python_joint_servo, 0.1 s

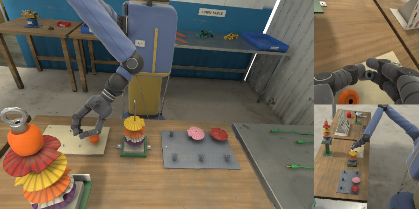R joints 125 14 -139 108 -77 -10 -73, 842 -262 104, 43 -57 -70, -48 -80 35, 3, tips 0 -14 175, 15 8 176, -15 16 178. Torso joints 537. Base. Camera 1361 -14 655, -80 8 -60, 4 100 9
arm.servo_j([2.181, 0.241, -2.430, 1.877, -1.350, -0.167, -1.280])
arm.gripper.move(0.003)
arm.move_thumb(0.000, -0.014, 0.175)
arm.move_index(0.015, 0.008, 0.176)
arm.move_middle(-0.015, 0.016, 0.178)
torso.move(0.537)
base.move(0.000, 0.000, 0.000)

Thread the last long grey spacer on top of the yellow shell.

arm.servo_j([2.246, 0.245, -2.399, 1.924, -1.322, -0.176, -1.381])
arm.gripper.move(0.000)
arm.move_thumb(0.000, -0.009, 0.173)
arm.move_middle(-0.015, 0.006, 0.175)
